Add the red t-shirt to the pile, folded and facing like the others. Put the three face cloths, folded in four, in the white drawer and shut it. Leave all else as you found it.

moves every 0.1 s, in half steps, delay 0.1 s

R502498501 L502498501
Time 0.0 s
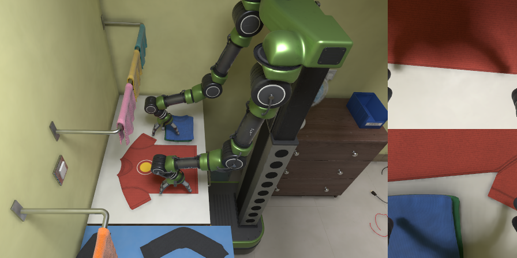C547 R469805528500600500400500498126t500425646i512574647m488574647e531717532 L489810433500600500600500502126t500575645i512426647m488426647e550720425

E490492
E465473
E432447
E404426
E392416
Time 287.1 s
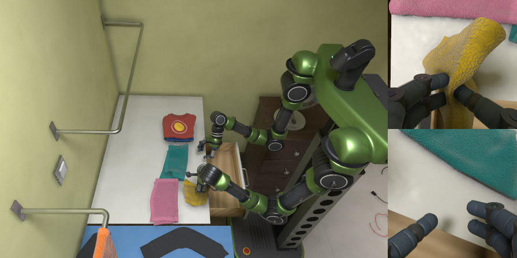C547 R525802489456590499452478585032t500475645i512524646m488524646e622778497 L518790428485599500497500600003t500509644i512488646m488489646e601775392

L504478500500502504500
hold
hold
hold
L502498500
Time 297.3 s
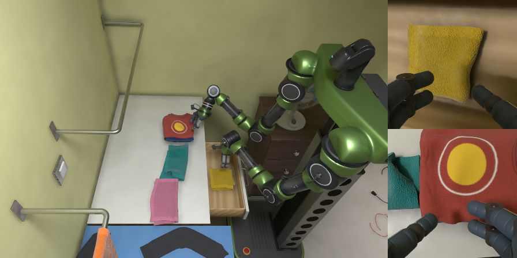C547 R510793535453588498497500600032t500475645i512524646m488524646e603776509 L556822488495597478498522598041t500530645i512472647m488472646e607773411

L491454453516500503500
L491458453516500503500
L489460455514500503500
L487462455512500503500
L485462457510500503500
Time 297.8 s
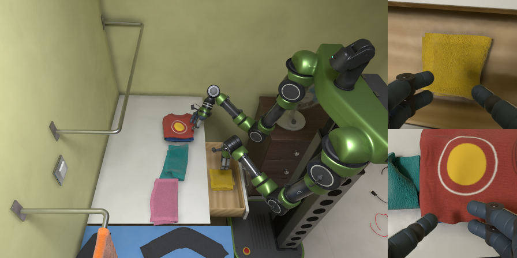C547 R510793535453588498497500600032t500475645i512524646m488524646e603776509 L554815480493599488498512599041t500530645i512472647m488472646e610776403

L481464455510500503500
L479466453510500503500
L477468451508500503500
L477470451508500503500
L477472453508500503500
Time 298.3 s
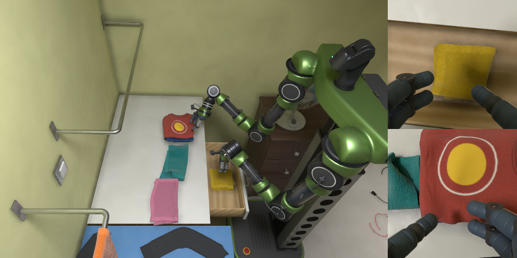C547 R510793535453588498497500600032t500475645i512524646m488524646e603776509 L549807470491599496498504600041t500530645i512472647m488472646e613777397

L477476457508500503500
L480482465506500502500
L486488473504500502500
L493492484
hold
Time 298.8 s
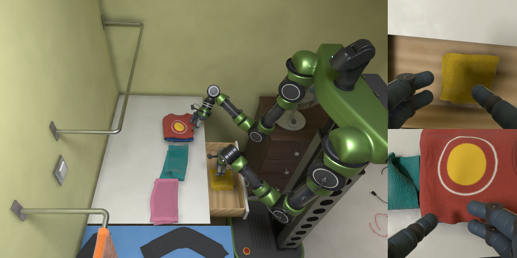C547 R510793535453588498497500600032t500475645i512524646m488524646e603776509 L545804463490599500497500600041t500530645i512472647m488472646e614777394

hold
hold
L493498490t500505500i500495500m500495500
L485496483t500510500i500490500m500490500
L470494472500500498500
L457490463
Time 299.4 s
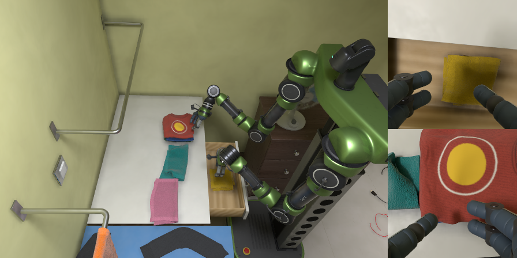C547 R510793535453588498497500600032t500475645i512524646m488524646e603776509 L544803462489599500498500600049t500534645i512468647m488468646e614777394

L445490454
L436488448500500498500
L432490445
L428492445500500498500
L428492447500500498500
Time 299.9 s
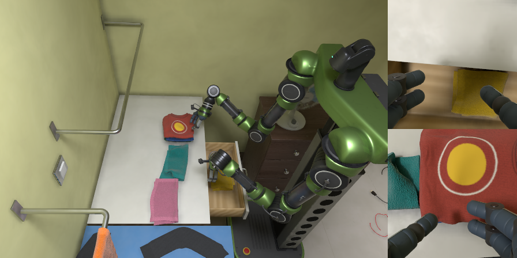C547 R510793535453588498497500600032t500475645i512524646m488524646e603776509 L531802453491600500498500600060t500539645i512462646m488462646e607776395

L426494449500500498500
L426494451500500498500
L425496453500500498500
L427496455
L425498457500500498500
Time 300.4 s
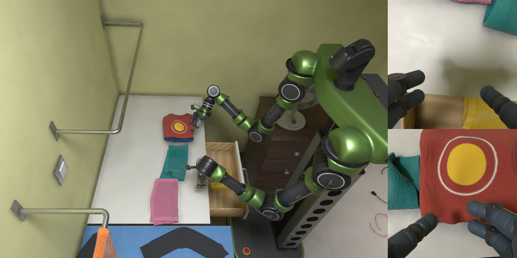C547 R510793535453588498497500600032t500475645i512524646m488524646e603776509 L518801444493600500498500600060t500539645i512462646m488462646e598774396

L425498457500500498500
L425498459500500498500
L423500463500500498500
L423502465500500496500
L422508467
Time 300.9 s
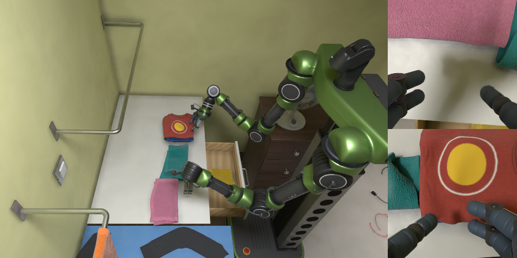C547 R510793535453588499497500600032t500475645i512524646m488524646e603776509 L500801435495600500498500600060t500539645i512462646m488462646e583768396

L422514467500500496500
L422520469500500496500
L422524471
L428526475500500498500
L434524478500500498500
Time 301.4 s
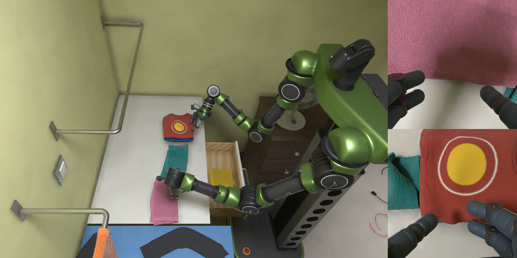C547 R510793535453588499497500600032t500475645i512524646m488524646e603776509 L484805429499600500498500600060t500539645i512462646m488462646e568759396

L449520483
L461514487
L479508491500500500500
hold
L498500498
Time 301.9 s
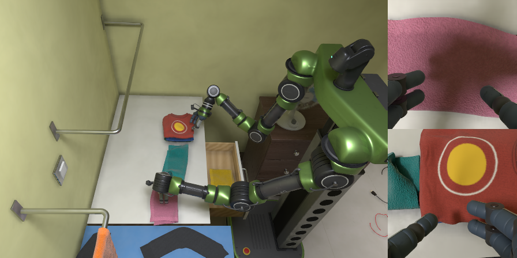C547 R510793535453588499497500600032t500475645i512524646m488524646e603776509 L475809426500600500498500600060t500539645i512462646m488462646e561753396

hold
hold
hold
L502510500
L502522498
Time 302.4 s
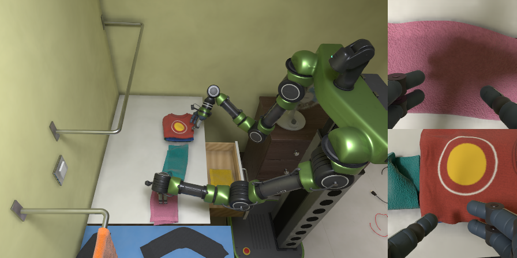C547 R510793535453588498497500600032t500475645i512524646m488524646e603776509 L474809426500600500498500600060t500539645i512462646m488462646e561753396

L502532498
L500534498
L500536500
L500534500
L502524500
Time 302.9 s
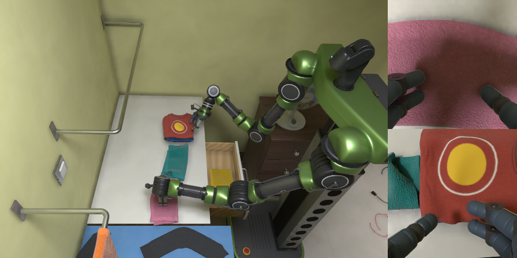C547 R510793535453588499497500600032t500475645i512524646m488524646e603776509 L474815426500600500498500600060t500539645i512462646m488462646e560753396

hold
hold
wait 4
L502502498502498500500t500500501m500499501
hold
L502504498
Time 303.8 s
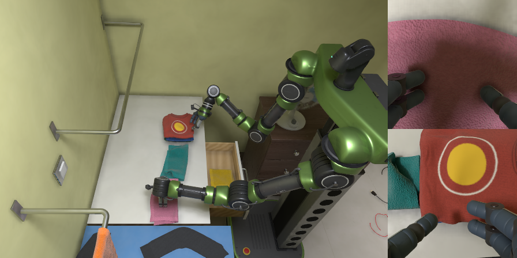C547 R510793535453588498497500600032t500475645i512524646m488524646e603776509 L474818426500600500497500600060t500539646i512462646m488462647e560752396

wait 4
L504504498t500500499
hold
hold
Lt500495500i500505500m500505500
hold
Lm500505500
Lt500495500i500505500m500505500
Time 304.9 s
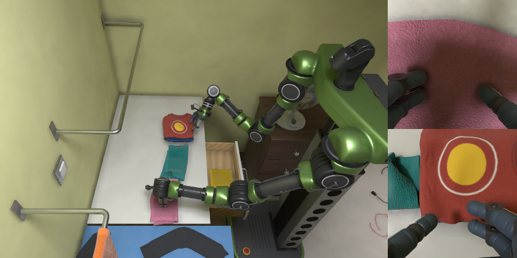C547 R510793535453588499497500600032t500475645i512524646m488524646e603776509 L474818426500600500497500600054t500536645i512465646m488464647e560752396

L502504500t500495500i500505500m500505500
Lt500495500i500505500m500505500
Lt500495500i500505500m500505500
Lt500495500i500505500m500505500
Lt500495500i500505500m500505500
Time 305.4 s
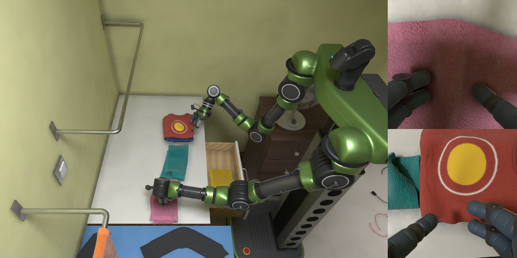C547 R510793535453588499497500600032t500475645i512524646m488524646e603776509 L474818426500600500497500600045t500531645i512469646m488468647e560752396

Lt500495500i500505500m500505500
Lt500495500i500505500m500505500
Lt500495500i500505500m500505500
Lt500495500i500505500m500505500
Lt500495500i500505500m500505500
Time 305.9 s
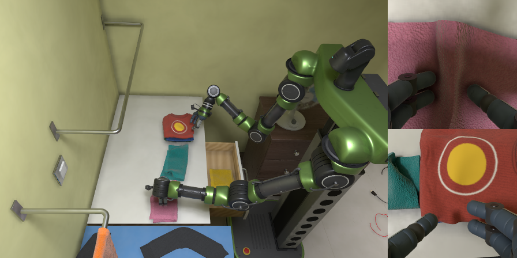C547 R510793535453588499497500600032t500475645i512524646m488524646e603776509 L474818426500600500497500600032t500523645i512475646m488474647e560752396

Lt500495500i500505500m500505500
Lt500495500i500505500m500505500
Lt500495500i500505500m500505500
Lt500495500i500505500m500505500
Lt500494500i500505500m500505500
